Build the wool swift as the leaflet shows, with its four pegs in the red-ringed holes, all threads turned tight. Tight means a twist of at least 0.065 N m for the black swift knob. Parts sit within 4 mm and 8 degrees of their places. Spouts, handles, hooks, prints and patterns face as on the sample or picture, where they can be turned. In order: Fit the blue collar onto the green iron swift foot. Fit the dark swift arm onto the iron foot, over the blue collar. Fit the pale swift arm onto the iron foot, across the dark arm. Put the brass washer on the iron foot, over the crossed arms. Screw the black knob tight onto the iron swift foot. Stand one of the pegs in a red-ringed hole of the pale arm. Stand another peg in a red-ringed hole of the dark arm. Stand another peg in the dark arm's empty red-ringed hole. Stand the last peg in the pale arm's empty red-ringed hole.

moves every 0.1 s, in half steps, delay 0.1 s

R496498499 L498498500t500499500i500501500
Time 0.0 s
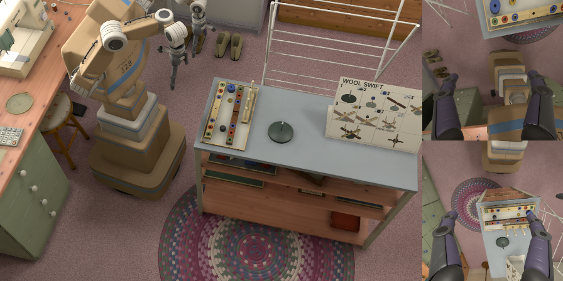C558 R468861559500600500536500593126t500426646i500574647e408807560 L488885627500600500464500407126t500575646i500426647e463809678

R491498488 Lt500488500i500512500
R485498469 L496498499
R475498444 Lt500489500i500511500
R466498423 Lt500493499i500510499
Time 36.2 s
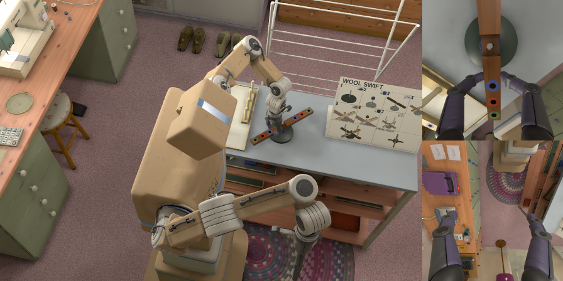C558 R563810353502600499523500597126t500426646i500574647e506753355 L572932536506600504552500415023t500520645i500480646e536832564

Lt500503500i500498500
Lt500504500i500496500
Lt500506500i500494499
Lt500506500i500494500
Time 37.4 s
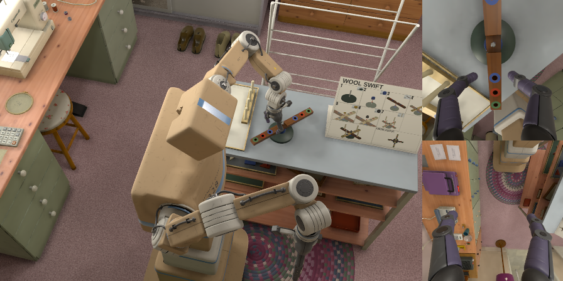C558 R563810353502600499523500597126t500426646i500574647e506753355 L570921537506600504553500415057t500537646i500464646e531824568

L420468555496476501500
L413480559496470501500
L409492561497466503500
L411496561497466503500e420444508
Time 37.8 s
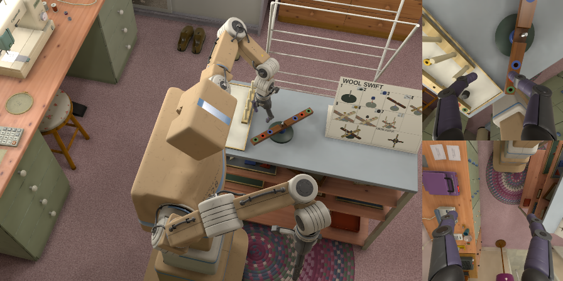C558 R562810353502600499523500597126t500426646i500574647e506754355 L554914549505600503568499427057t500537646i500463646e514811573

L413500560497466503500
L413500559496466501500
L409504561498466502500
L413506560498466502500
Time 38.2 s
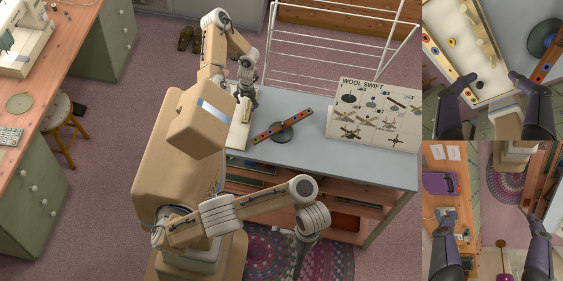C558 R562810353502600499523500597126t500426646i500574647e506753354 L536914562503600501584498445057t500537646i500463646e500801572

L411512561498466502500
L411518561498466502500e453486490
L417532558498470502500
L424546552498476500500
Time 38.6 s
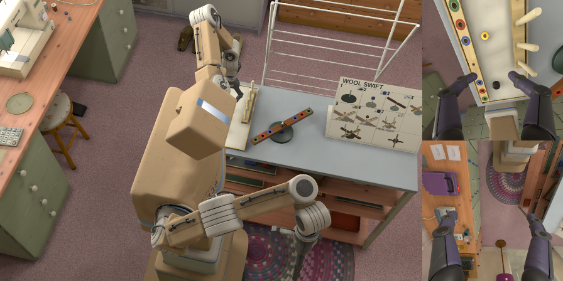C558 R562810353502600499523500597126t500426646i500574647e506754355 L517917574501600501595500468057t500537646i500463646e491799571

L439556540500484500500
L457562528500492500500
L476556513
L489544505
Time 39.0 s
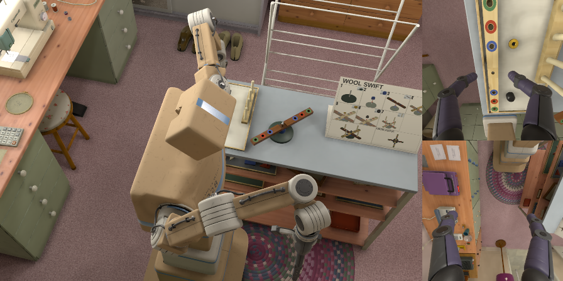C558 R562810353502600499523500597126t500426646i500574647e506754355 L507929582500600499597500477057t500537646i500463646e494807573

L496526499e505518503
L498516498
hold
hold
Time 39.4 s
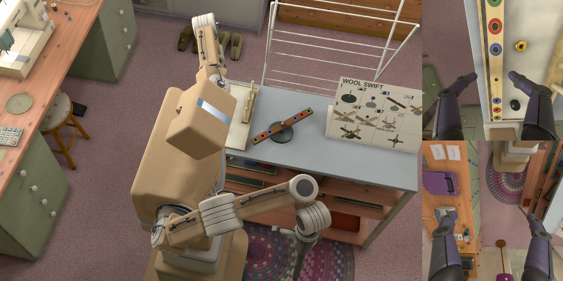C558 R563810353502600499523500597126t500426646i500574647e506754355 L506933582500600500597500477057t500537646i500463646e495810573

hold
L496522499
L496538501502500502500
L500540502e572524502
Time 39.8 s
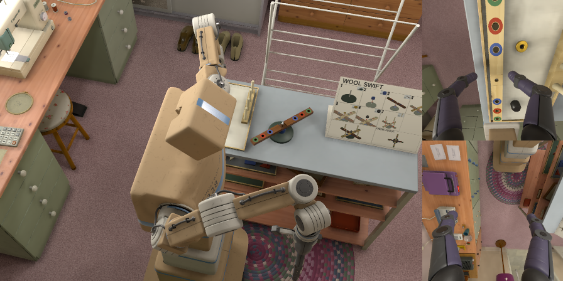C558 R562810353502600499523500597126t500426646i500574647e506754355 L506936582500600500597500477057t500537646i500463646e498813574

L500534498500500500500e588522501
L496526491e555518498
hold
hold
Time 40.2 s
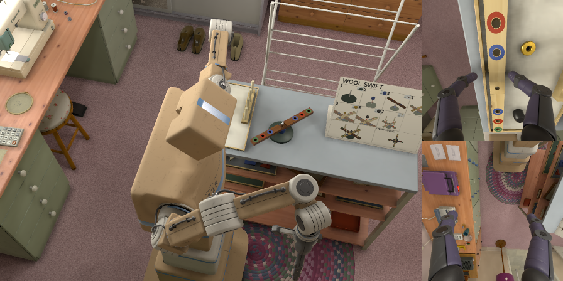C558 R563810353502600499523500597126t500426646i500574647e506754355 L506942582499600500597501477057t500537646i500463646e510817574

Lt500498500i500502500
Lt500495500i500505500
hold
Lt500495500i500505500
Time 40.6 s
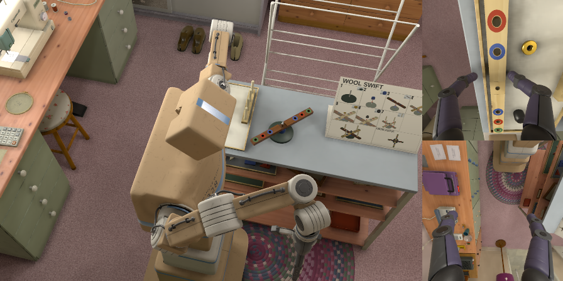C558 R562810353502600499523500597126t500426646i500574647e506754355 L506942582500600500597500477052t500534646i500466646e510817574

Lt500496500i500505500
Lt500496500i500505500
Lt500496500i500505500
Lt500496500i500505500
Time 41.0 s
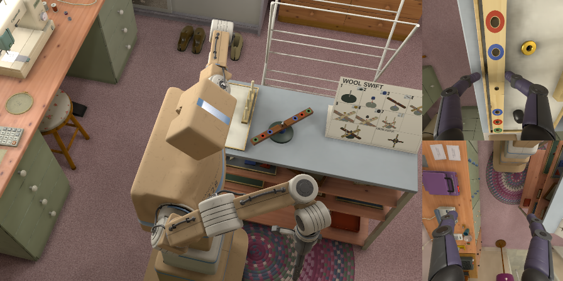C558 R562810353502600499523500597126t500426646i500574647e506754355 L506942582500600500597500477042t500529646i500471646e510817574

Lt500496500i500505500
Lt500496500i500505500
Lt500496500i500505500
Lt500496500i500505500
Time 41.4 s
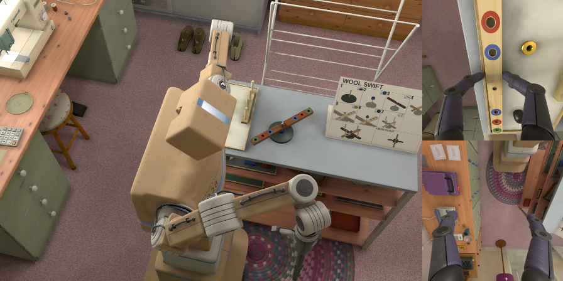C558 R562810353502600499523500597126t500426646i500574647e506754355 L506942582500600500597500477033t500525646i500476646e510817574

Lt500496500i500505500
Lt500499500i500502499
Lt500488496i500519493
Lt500477490i500534483
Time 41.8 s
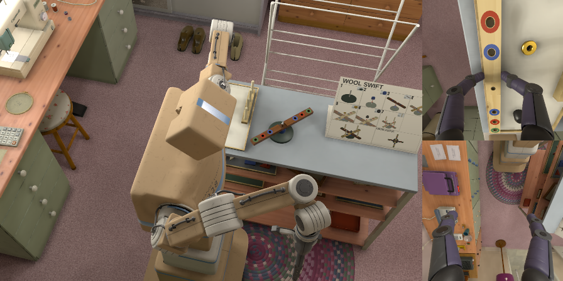C558 R562810353502600499523500597126t500426646i500574647e506754355 L506942582500600500597500477028t500523646i500478647e510817574

Lt500472486i500542476
L498490498i500542475
L498472498t500474488i500544474e473460500
L503448495500498500500i500542475e463438498
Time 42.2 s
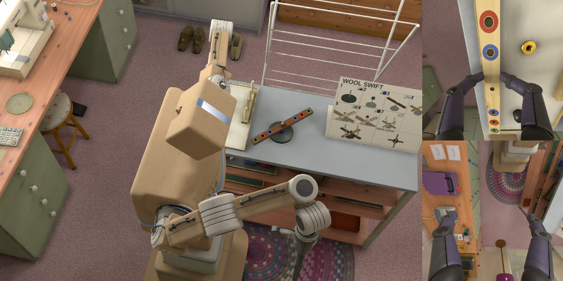C558 R563810353502600499523500597126t500426646i500574647e506754355 L506940582500600500597500477023t500519644i500479646e508814574

L512424491e449420493
L531416483500496500500
L552418474500490500500
L567434469500482500500
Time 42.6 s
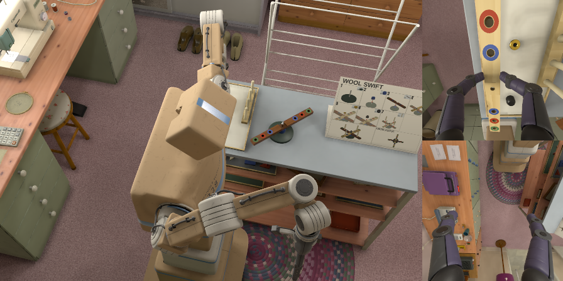C558 R562810353502600499523500597126t500426646i500574647e506754355 L511924580500600501598501479023t500519644i500479646e500799572

L578448464498474500500
L587462458498468500500
L591472457500468500500
L592482455500468498500
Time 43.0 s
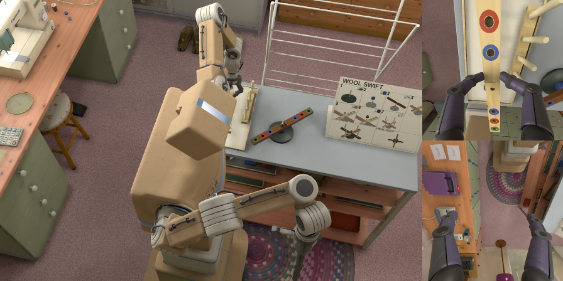C558 R563810353502600499523501597126t500426646i500574647e506754355 L528914572499600500600501499023t500519644i500479646e502797571

L592488453500466498500e535538509
L594492454500466500500
L597494456500466500500
L594496454500466500500
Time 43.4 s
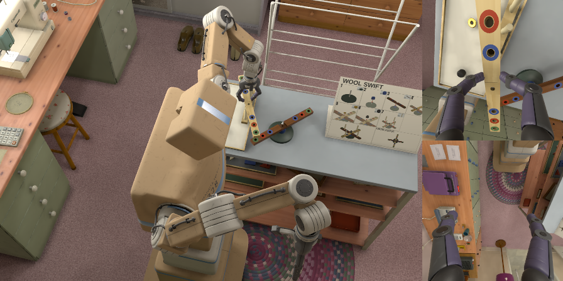C558 R562810353502600499523500597126t500426646i500574647e506753354 L546911564500600500598500519023t500519644i500480646e509803573

L594496452500466500500
L596500452500466498500
L592506455500468498500
L578520462502478500500
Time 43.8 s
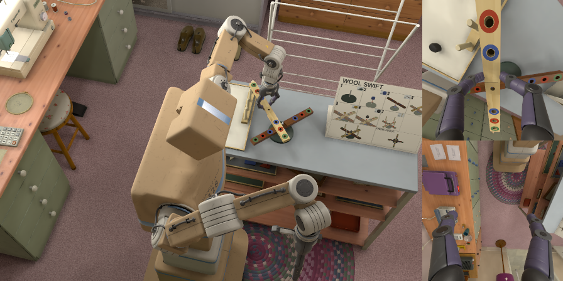C558 R563810353502600499523500597126t500426646i500574647e506753354 L566910555500600500590501543023t500519644i500480646e522816572

L561536470502488500500
L534542480
L512536491
L500524498
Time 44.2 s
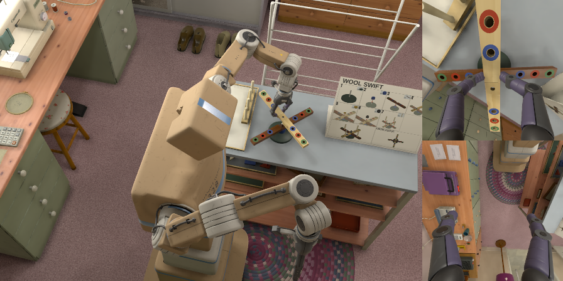C558 R563810353502600499523500597126t500426646i500574647e505753354 L580917549499600500585501552023t500519644i500480646e535828566

hold
hold
hold
L498502498500498500500
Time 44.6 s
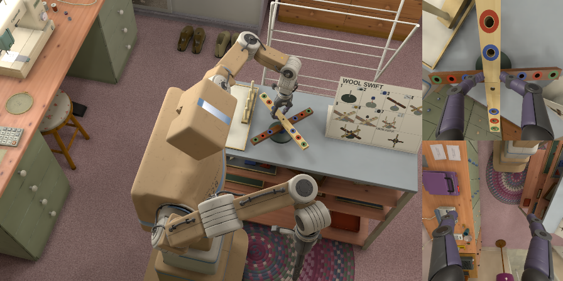C558 R562810353502600499523500597126t500426646i500574647e506753354 L580919549500600500585500552023t500519644i500480646e535828566

hold
hold
hold
hold
L498504500497500497500
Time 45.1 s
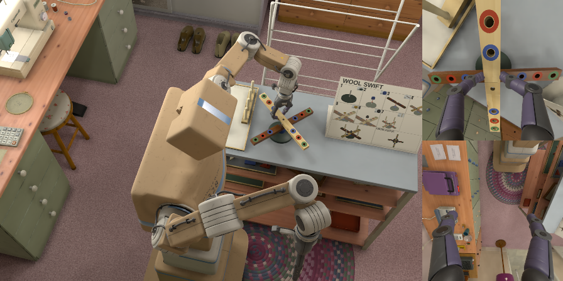C558 R563810353502600499523500597126t500426646i500574647e506753354 L580920549500600500585500553023t500519644i500480646e535829566

L498508502495500497500
L498510500
L498512498
L498512498
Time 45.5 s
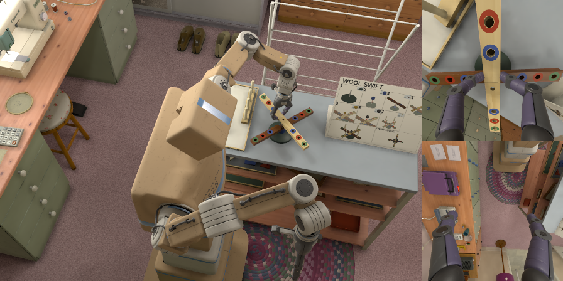C558 R562810353502600499523500597126t500426646i500574647e506753354 L580921549501600498585501553023t500519644i500480646e534829566

L498512498
L498512498
L498512498500498498500
L498512498
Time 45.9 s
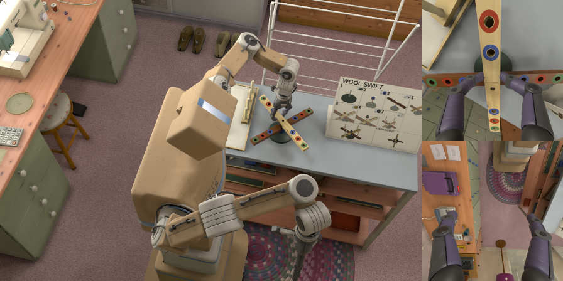C558 R563810353502600499523500597126t500426646i500574647e506753354 L580924549501600498585500553023t500519644i500480646e534830566

L498512498
L498512498
L498512498
L498512498
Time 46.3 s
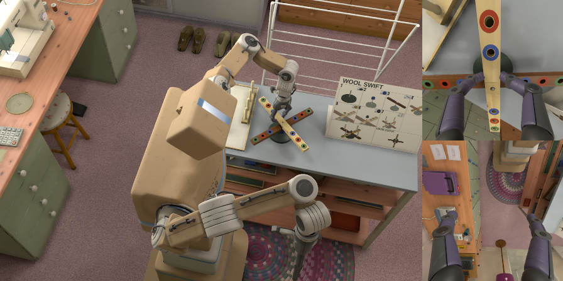C558 R563810353502600499523500597126t500426646i500574647e506753354 L580926549501600498584500554023t500519644i500480646e535831565

L498512498
L498512498
L498512498
L498512498
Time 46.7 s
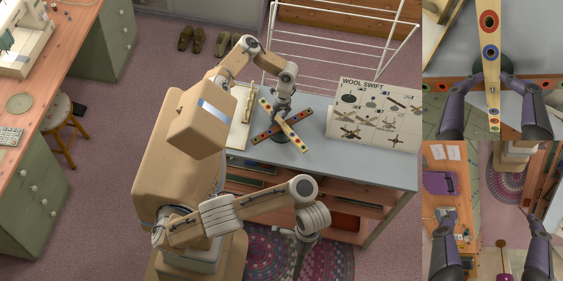C558 R563810353502600499523500597126t500426646i500574647e506753354 L580929549501600498585500553023t500519644i500480646e535832565

L498512500
L498512500
L498514498
hold
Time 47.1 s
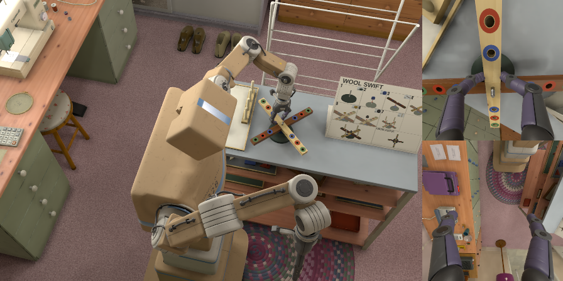C558 R563810353502600499523500597126t500426646i500574647e506753354 L580931549501600498584500554023t500520645i500480646e536833564

hold
Lt500476490i500538481
Lt500483494i500530486
Lt500499503i500513499
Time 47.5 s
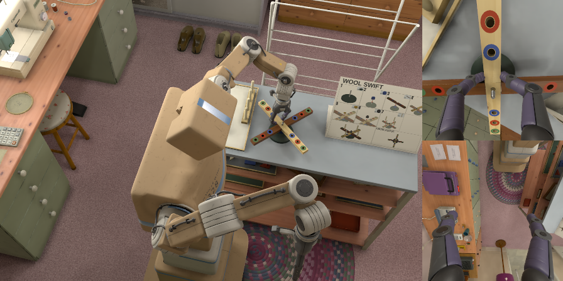C558 R562810353502600499523500597126t500426646i500574647e506753354 L580931549501600498584500554023t500520645i500480646e536833564

Lt500528507i500481506
Lt500546502i500453503
Lt500543499i500448500
Lt500528495i500462496
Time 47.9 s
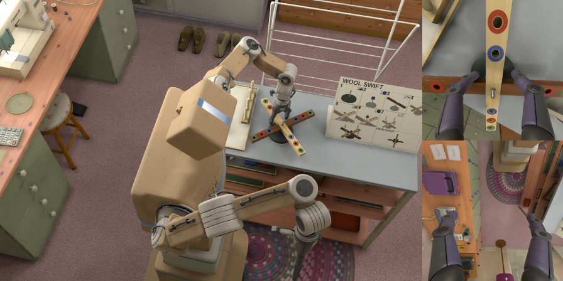C558 R563810353502600499523500597126t500426646i500574647e506753354 L580931549501600498584500554099t500561650i500445652e536833564

Lt500513496i500481495
Lt500507497
Lt500505498
hold
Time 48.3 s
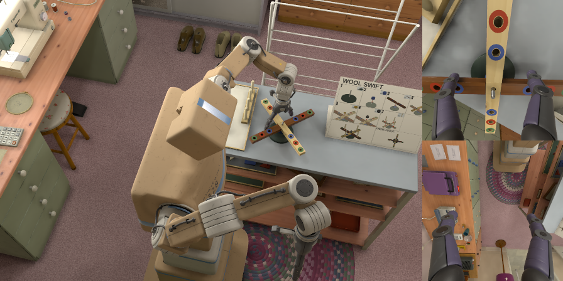C558 R562810353502600499523500597126t500426646i500574647e506753354 L580931549501600498584500554126t500575646i500427647e535833564

Lt500501500
Lt500499501
hold
Lt500499500
hold
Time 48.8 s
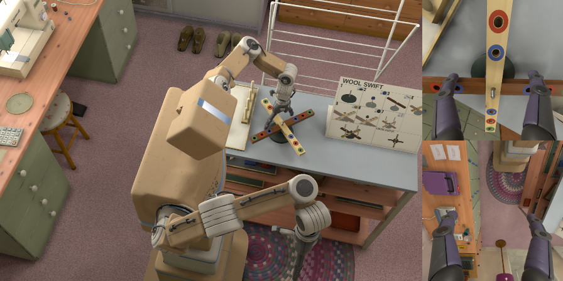C558 R563810353502600499523500597126t500426646i500574647e506753354 L580931549501600498584500554126t500575646i500426647e535833564

L498486498
L496466501t500498500i500502500
L489446507t500488500i500512500
L479436517500498502500t500488500
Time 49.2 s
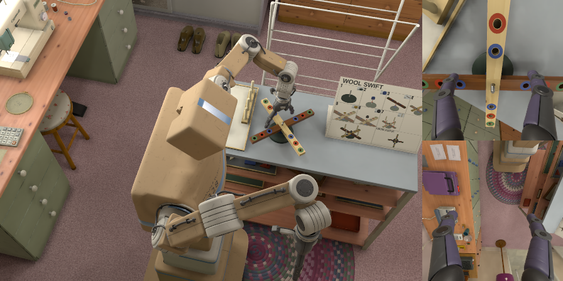C558 R563810353502600499523500597126t500426646i500574647e506753354 L579925550502600498584500554124t500571647i500430647e534830566

L466442532500488502500t500489500i500511500
L451460546500476502500t500493499i500510499
L444476552500466500500t500494500i500511500
L442486552500464500500t500495500i500511500
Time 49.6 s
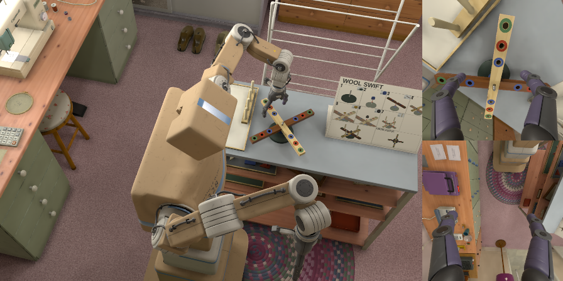C558 R562810353502600499523500597126t500426646i500574647e506753354 L571916559501600498575500566097t500558646i500445647e525819571

L442492550500462502500t500494500i500512499e456460514
L437496549500462502500t500493500i500512496e459462507
L438500545500462500500t500492500i500512491e460460505
L435502547500462502500t500492500i500513485e462464504
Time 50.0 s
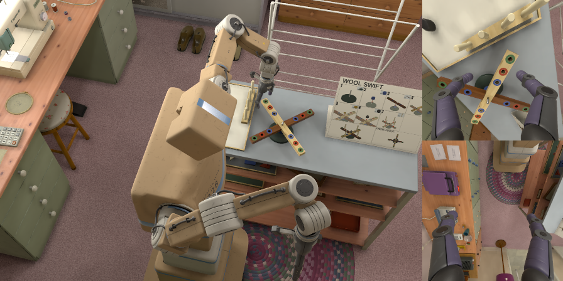C558 R563810353502600499523500597126t500426646i500574647e506754355 L558914569501600499555500584074t500550646i500460643e516810573

L436502545500462500500t500492497i500511488e464468502
L436504543500462500500t500492494i500510492
L433512540500462502500t500492491i500503498
L433516540500462500500t500489487i500504499
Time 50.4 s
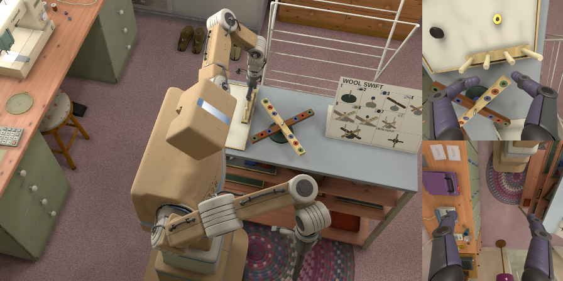C558 R562810353502600499523500597126t500426646i500574647e506754354 L545915578500600499530501596051t500540641i500472631e509804573

L431524540500462500500t500489490
L431532538502462500500t500491493
L434552535502468502500t500494498
L437572530502474500500t500501504i500509497
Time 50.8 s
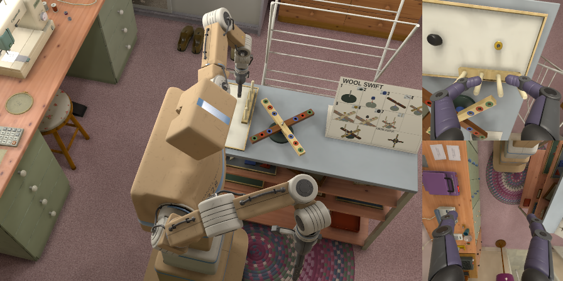C558 R562810353502600499523500597126t500426646i500574647e506754355 L531922586500600500503500600037t500528630i500474631e507805573

L453580521500484500500t500505502i500501500
L470578513t500498499
L485566505
L492548500502500500500
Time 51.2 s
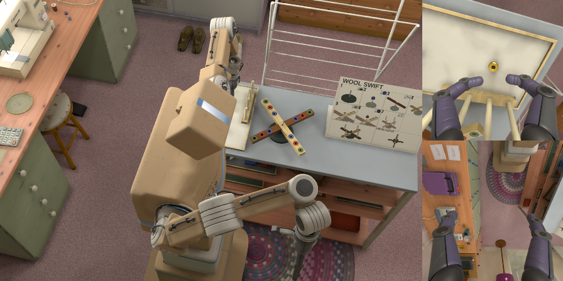C558 R562810353502600499523500597126t500426646i500574647e506754355 L525937590500600499496501600036t500529632i500476630e512813574

L496530499i500499500
L496516499
L498508498
hold
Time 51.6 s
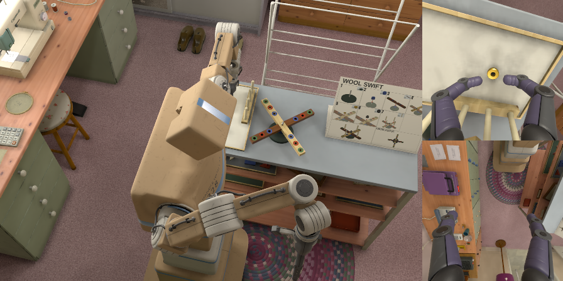C558 R562810353502600499523500597126t500426646i500574647e506754354 L524942590500600500496500600034t500526630i500475630e517819573

hold
L498510500
L498518500
L498522500
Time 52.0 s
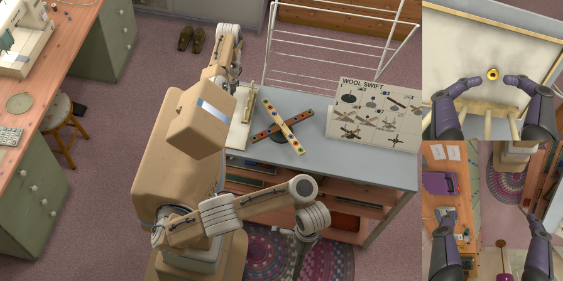C558 R562810353502600499523500597126t500426646i500574647e506754354 L524944590500600500496500600034t500526630i500475630e518821573

L500520500
L498516500
L498512500
hold
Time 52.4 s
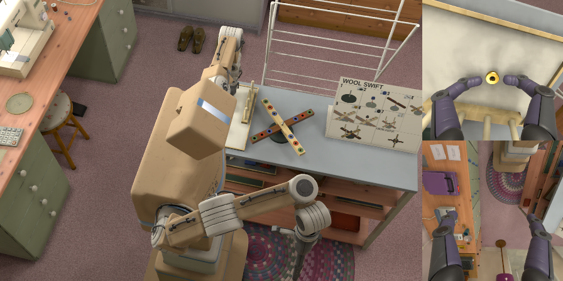C558 R563810353502600499523500597126t500426646i500574647e506754354 L525947590500600500496500600034t500526630i500475630e520824572

L498504498
hold
Lt500495500i500505500
hold
hold
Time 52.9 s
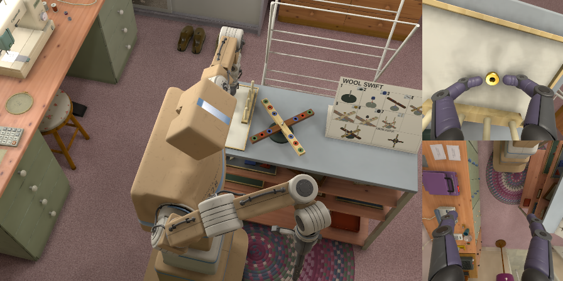C558 R562810353502600499523500597126t500426646i500574647e506754354 L525947590500600500496500600028t500522630i500478630e520825572

Lt500498500i500505500
Lt500498500i500505500
Lt500498500i500505500
Lt500497500i500505500
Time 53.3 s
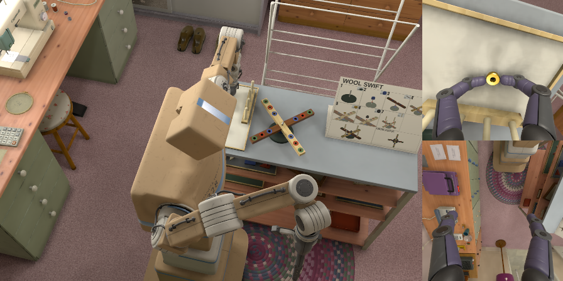C558 R562810353502600499523500597126t500426646i500574647e506754354 L525947590500600500496500600020t500520630i500483631e520825572

Lt500501500i500501500
Lt500498498i500504498
Lt500496497i500507496
L498500500t500494497i500509495
L498482498
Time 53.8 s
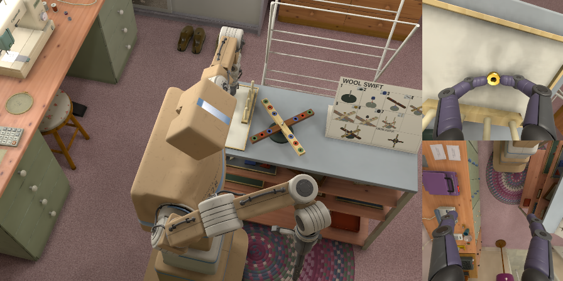C558 R562810353502600499523500597126t500426646i500574647e506754354 L525947590500600500496500600018t500519629i500485630e520825572

L500460498t500493498i500509496
L505436495500498498500
L516420490i500510496
L533412480500492500500t500494497
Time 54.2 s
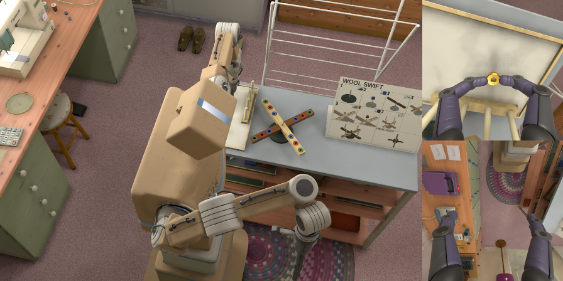C558 R562810353502600499523500597126t500426646i500574647e506754354 L526938589500600500495500600017t500518630i500485630e512813573

L549414473500484500500
L560432464500474500500
L567448458500466500500
L570464454498462500500
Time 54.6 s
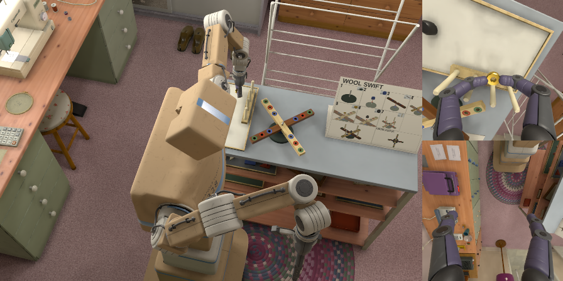C558 R562810353502600499523500597126t500426646i500574647e506754355 L536921584501600501482499598017t500518630i500485630e507805573

L570474454498462500500
L567482450500462500500
L566488448500462500500
L564494447500462500500
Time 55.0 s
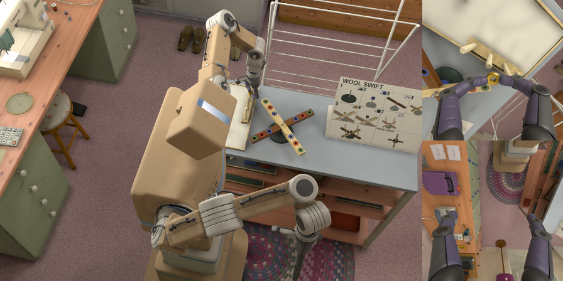C558 R563810353502600499523500597126t500426646i500574647e506754355 L551916574500600501456500590017t500518630i500485630e513809573

L562498447500464500500
L562498445500464500500
L559498444500464500500
L560498439500462500500
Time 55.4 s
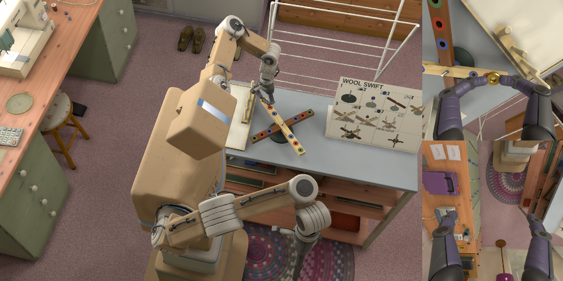C558 R563810353502600499523500597126t500426646i500574647e506754354 L565915563500600501434500575017t500518630i500485630e522817572

L556500440500462500500
L556506438500462500500
L552512439500466500500
L547526442500474498500
